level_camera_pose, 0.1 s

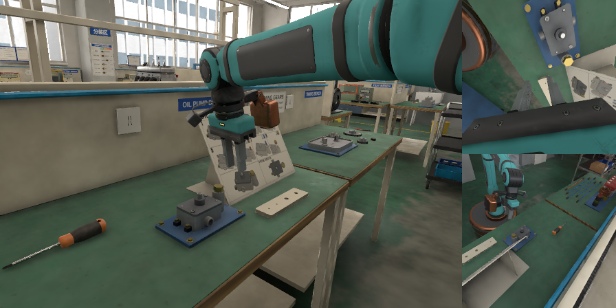R 20 213 639, 15 98 13, -64 0 77, 32. Camera 390, 1 28 96, 100 -4 0
R505553410515598513436500577032

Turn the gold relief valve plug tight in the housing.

R505553409515598513435500576032
